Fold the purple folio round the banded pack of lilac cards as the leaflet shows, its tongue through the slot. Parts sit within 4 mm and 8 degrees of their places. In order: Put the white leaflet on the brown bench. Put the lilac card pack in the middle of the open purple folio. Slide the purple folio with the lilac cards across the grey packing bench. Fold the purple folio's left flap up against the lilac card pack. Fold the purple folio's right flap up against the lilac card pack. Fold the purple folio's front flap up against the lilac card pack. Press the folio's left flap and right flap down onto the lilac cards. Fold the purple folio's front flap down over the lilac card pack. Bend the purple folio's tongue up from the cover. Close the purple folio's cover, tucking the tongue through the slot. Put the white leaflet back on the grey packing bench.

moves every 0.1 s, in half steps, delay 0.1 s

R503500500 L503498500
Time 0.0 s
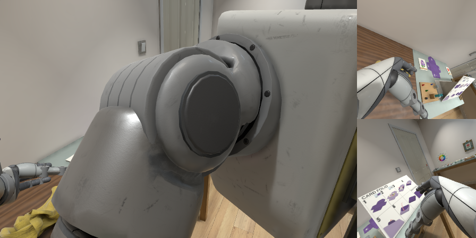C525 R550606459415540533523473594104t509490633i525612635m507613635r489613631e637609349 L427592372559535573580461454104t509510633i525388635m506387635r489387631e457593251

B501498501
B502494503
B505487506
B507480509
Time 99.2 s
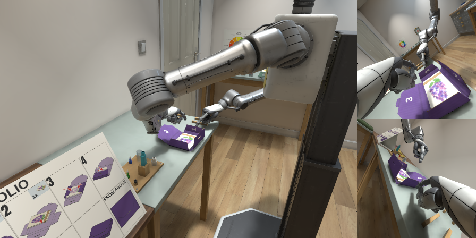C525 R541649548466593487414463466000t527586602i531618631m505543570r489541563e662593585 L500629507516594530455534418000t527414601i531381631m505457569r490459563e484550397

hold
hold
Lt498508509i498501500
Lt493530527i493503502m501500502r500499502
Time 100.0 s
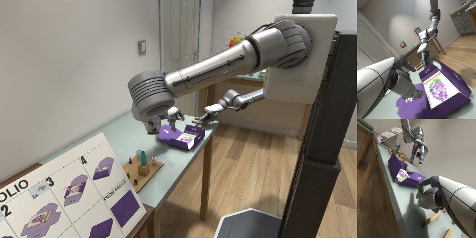C525 R541649548466593486414463466000t527586602i531618631m505543570r489541563e662593584 L500629507517594531455535418045t513482638i520386634m506454576r490458568e485551397

hold
Lm500499502
R504500498 L503500496498500501500
R515502490500498500500 L515506490487498506500
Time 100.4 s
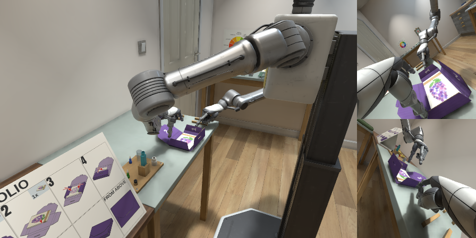C525 R541649548466593487414463466000t527586602i531618631m505543570r489541563e662593584 L500629507517594530455535418072t509509633i517389635m507453580r489457571e485551397

R533506480 L529516482477498513500
R549512468 L544528472472498516500
R558516459 L553540463472500516500
R546520452 L550548465472500516500
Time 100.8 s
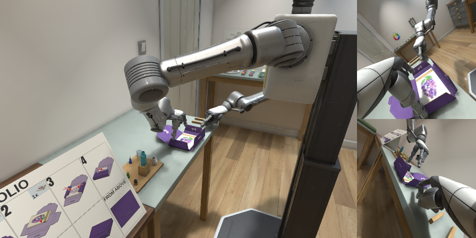C525 R548651543466593486414463465000t527586602i531618631m505543570r489541563e667593581 L506635502508598516454518413072t509510633i517390635m507453580r489457571e481543402

R523522451498498501500 L538548473472500516500
R502520457 L524542484477500511500
R493516468 L512532492484500508500
R491508477 L506520495
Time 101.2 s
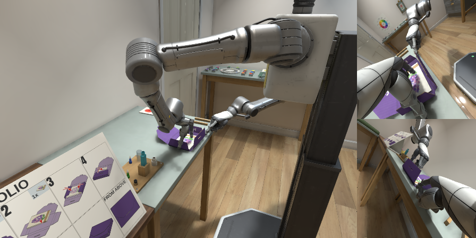C525 R552655534465593485414462465000t527586602i531618631m505543570r489541563e672596573 L513644497499600499453499412072t509510633i517390635m507453580r489457571e478534417

R493500481 L505510496
R497498488 L503506496
R499498494 L502506499
L503504501
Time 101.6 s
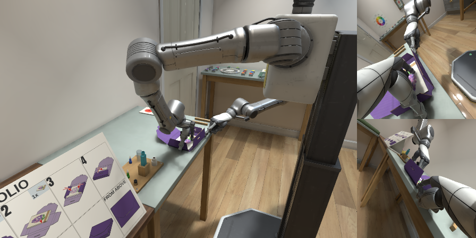C525 R551656532466593485414463465000t527586602i531618631m505543570r489541563e671599570 L513647496498600497453497412072t509510633i517390635m507453580r489457571e478534421

L504500505
L504498505i500498499
Ri501501500 L504500505i500497499
L503500501
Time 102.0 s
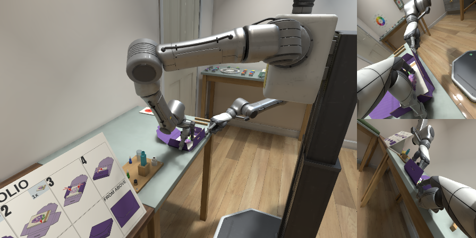C525 R551656532466593485414463465000t527586602i531618631m505543570r489541563e671599570 L513647497498600497453497412072t509510633i517390635m507453580r489457571e478535422

Li500495498
Ri500501499 L501498497i500495498
Ri500502499 L501496497
Ri500501499 L501494497
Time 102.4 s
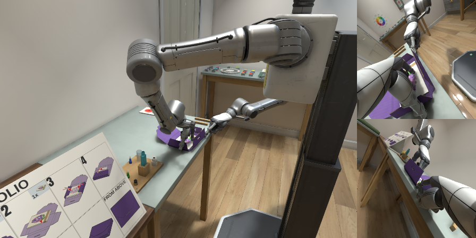C525 R551656532466593485414463465000t527586602i531618631m505543570r489541563e671599570 L513647497498600497453497412072t509510633i517390635m507453580r489457571e478535422

L501492497i500496499
L501488497i500498499
L502484499
L500488500
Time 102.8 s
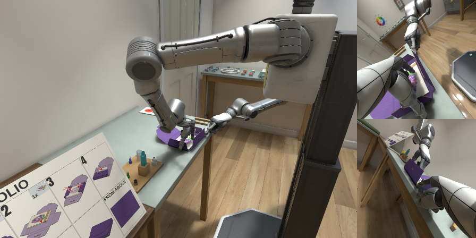C525 R551656532466593485414462465000t527586602i531619631m505543570r489541563e671599570 L513645497498600497453497412073t509510633i516387634m507453580r489457571e478533422

hold
hold
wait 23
R505498506 L500492496t501496501i500505502
R512494516 L497486495502500499500i499507502
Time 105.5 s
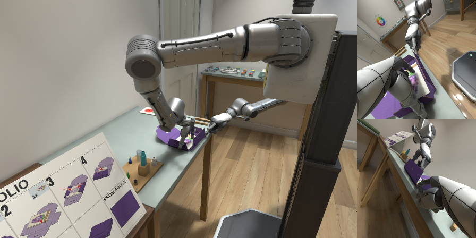C525 R551656532466593485414463465000t527586602i531619631m505543570r489541563e671599570 L513644497498600497453497412073t509510633i517388634m507453580r489457571e477532422

R511484532 L487476502513500494500t500497501i500506502m500500499r500500499
R502472546501502502500 L474470510523502487500t500499500i500501500m500499500r500500501
R469462546 L458466514530502484500t500499500i501500500m500500499r501500500
R438462536502504499500 L451466514533502482500i499500500r500500499
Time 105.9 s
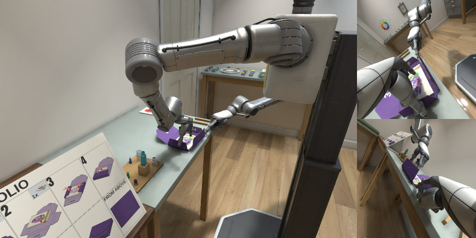C525 R552653538465593485414462465000t527586602i531619631m505543570r489541563e672595575 L511640498503600505453505412067t509506634i516394636m507453580r489457571e478535412

R432472524502504499500 L459478515533502482500i500501500m500500499
R445486511 L473490513532502483500i500499500m500500501r500500501
R464490490 L494498520522500490500i500499500
R475490472 L513502527
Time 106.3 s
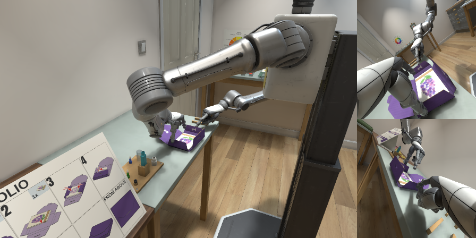C525 R540648544465593487413463467000t527586602i531619631m505543570r489541563e662596581 L503635502515595526453530417066t509505634i516394636m507453579r489457570e485551397

R480498463 L520504533
R480506463 L517510527i500499500
R484514468 L513514523
R487518473 L512516516i500498500
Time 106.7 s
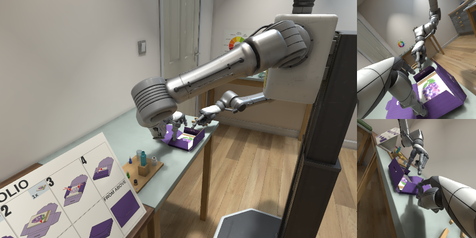C525 R535648537465593487413462467000t527586602i531619631m505543570r489541563e657601576 L506636508516594530454534418067t509505634i516392636m507453580r489457572e486556399

R492520479i500500501 L511514513
R496518487 L506514508498500501500
R499512494i500499501 L507514510489500505500i500501500
L508512512479500512500t500500499
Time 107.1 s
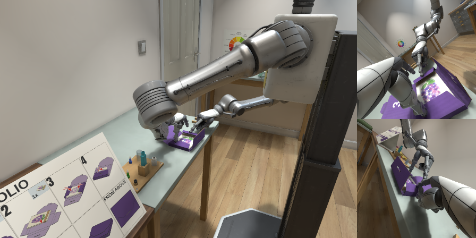C525 R533652533465593487413462467000t527586602i531620631m505543570r489541563e655605571 L507640511516594529454533418067t509505634i516391635m507453580r489457572e486559403

L508512512472500516500
Ri501499500 L507512510472500516500
L506512508472500516500
R502498499 L505510506474500515500t500499500
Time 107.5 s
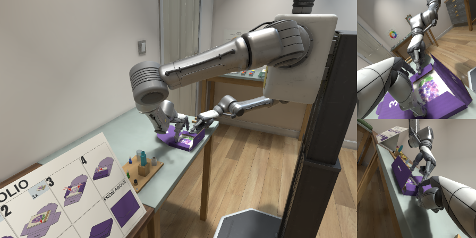C525 R532652533465593487414462467000t527586602i531619631m505543570r489541563e655605571 L508643513508599513452515413066t510505633i516392635m507453580r489457572e480547417

R502490499i500499500 L504506503483500510500
R504484500 Lt500498501
R516480506502494499500i499499500
R533478513502490499500i499500500 L501498497
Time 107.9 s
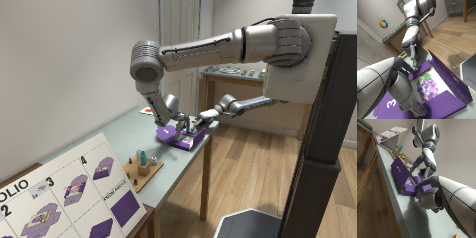C525 R533651533465593487413462467000t527586602i532618631m505543570r489541563e655605572 L508645514500600500452501412066t510505633i516392635m507453580r489457572e479537431

R552476517502486499500
R569478514499484498500 Lt500501500i501501501
R574480498499484498500
R570486480499486498500
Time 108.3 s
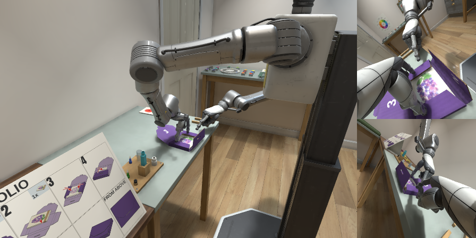C525 R542646536467593485416463459000t527586602i531618631m505543570r489541563e661595582 L508645514501600500452501412065t510504634i516392635m507453580r489457572e479537431

R550492461501486497500 Li500502500
R523496451501484497500e493500503 Li500499499
R495498458501484497500e464508513 Lt500498500i500499500m500500499r500500499
R478498473501486497500 Lr500500498
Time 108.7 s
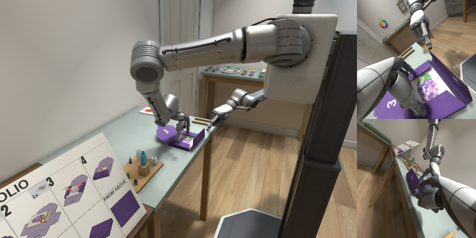C525 R553645530470594482421465450000t527586602i531618631m505543570r489541563e666590586 L508645514500600501452501412066t510505634i516393636m507453580r489457572e479537431

R481498487 Lt500499500i500501500m500500498
R493498495500496500500 Li500501500
hold
hold
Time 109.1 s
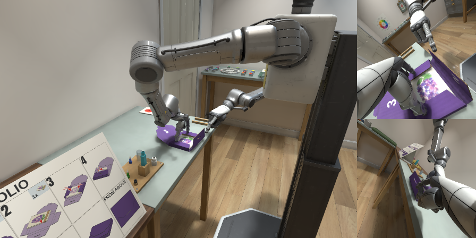C525 R550645526472594481424466445000t527586602i531618631m505543570r489541563e659591588 L508645514501600500452501412065t510504634i516393635m507453578r489457570e479537431

hold
hold
L499500498m500500501
L498500496
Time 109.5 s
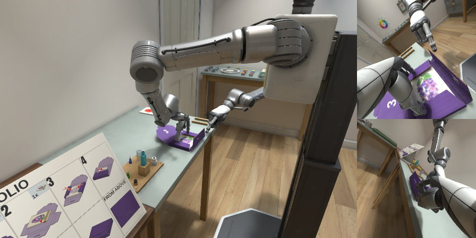C525 R550645526472594480424466445000t527586602i531618631m505543570r489541563e659591589 L508645514500600501452501412065t510504634i516392635m507453578r489457570e479537431

hold
hold
hold
R496498500
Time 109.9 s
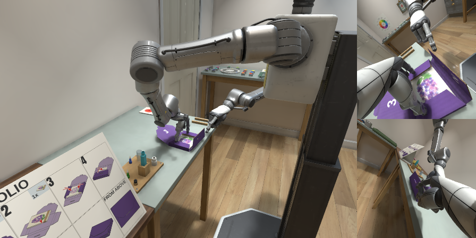C525 R550645526472594480424466445000t527586602i531618631m505543570r489541563e659591589 L508645513500600501452501412065t510504634i516392635m507453579r489457570e479537430

R491496500
R491496500
R490496503
R484496508
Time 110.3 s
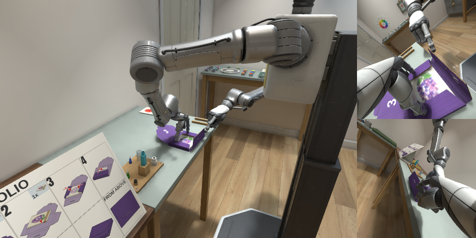C525 R548644527472594480424466445000t527586602i531618631m505543570r489541563e658591589 L508645513500600500452501412065t510504634i516392635m507453579r489457570e479537430

R473498513
R469502515
R471506514
R476512514
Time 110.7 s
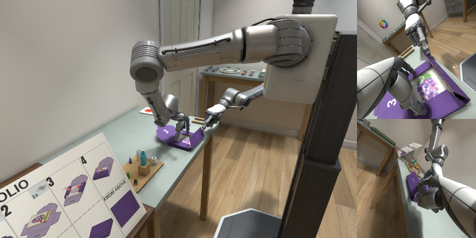C525 R544644529472594480424466445000t527586602i531618631m505543570r489541563e653590591 L508645513500600501452501412065t510504634i516392635m507453579r489457570e479537430

R479516512
R480516509
R486518507
R489518505
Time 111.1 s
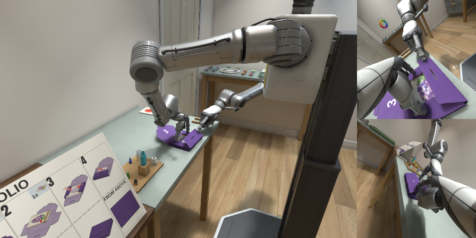C525 R539647532472594480424465445000t527586602i531619631m505543570r489541563e648590593 L508645513500600501452501412065t510504634i516392635m507453579r489457570e479537430

R493516503
R496512502i500499500
R499508498
R501506497
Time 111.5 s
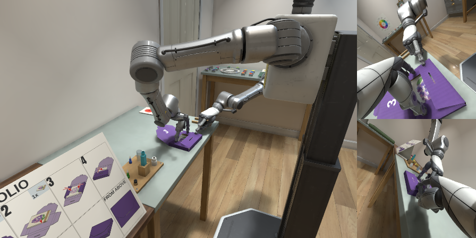C525 R537651533472594480424465445000t527586602i531619631m505543570r489541563e646591593 L508645513500600501452501412065t510504634i516392635m507453579r489457570e479537430

R503506496
Ri501498501
R502502499
hold
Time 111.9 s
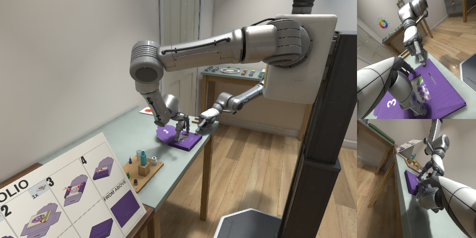C525 R537652533471594480424465445000t527586602i531620630m505543570r489541563e646592592 L508645513500600500452501412065t510504634i516392635m507453579r489457570e479537430

hold
R501500497i500497502 L505480506504500498500
L512464516507500497500
Ri500496502 L528468544509500496500t500501500m500500501r500500502
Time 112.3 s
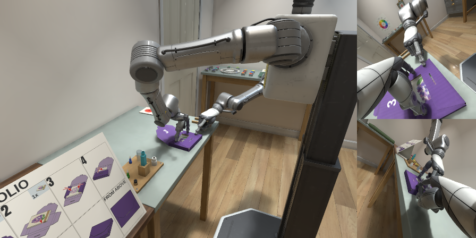C525 R537652533471594480424465445000t527586602i531620630m505543570r489541563e646591592 L508644514501600501452501412065t510504634i516392635m507453579r489457570e479536430

L542488569509500496500
R502500499 L540502565507500497500
L520504533505500497500
L505500506
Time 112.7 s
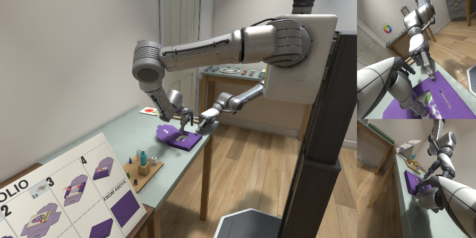C525 R537652533471594480424465445000t527586602i531619631m505543570r489541563e646591592 L515640525504600506452507413066t510505634i516392635m507453580r489457572e480539437

Ri500497501
R501498497500500500500 L501498497
R501496497i500497500 L510500511502500499500
R504494498502500499500i500499500 L520504528505500497500
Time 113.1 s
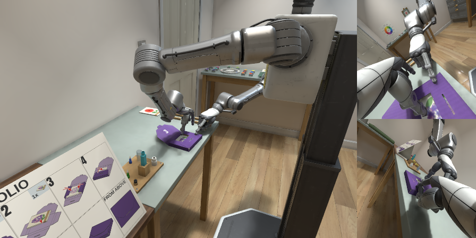C525 R537651533471594480424465445000t527586602i531619631m505543570r489541563e646591593 L515640526504600508452509413066t510505634i516392635m507453580r489457572e480540437

R504492498i500498500 L520516528507500497500
R502490499 L511526513509500496500
L504522503507500497500
R500496496 L504510503
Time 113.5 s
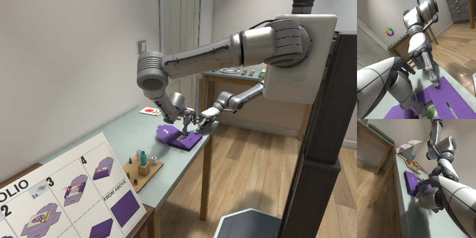C525 R537650533471594480424465445000t527586602i531618631m505543570r489541563e647591593 L519644532507599512452514413066t510505634i516392635m507453580r489457572e482547437

L506500508
Ri499498501 L507500510
L506498508
L505498506
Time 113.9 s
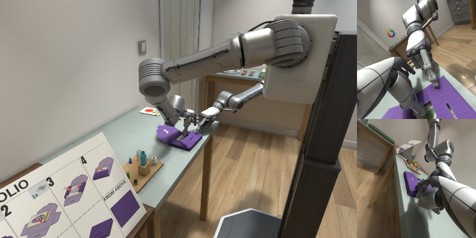C525 R537650533471594480424465445000t527586602i531618631m505543570r489541563e647591593 L519645533508599513452515414066t509505634i516392635m507453580r489457572e483550437

R499502498i500499501
R499506498
R501510497i500500501
R501510497i500500499
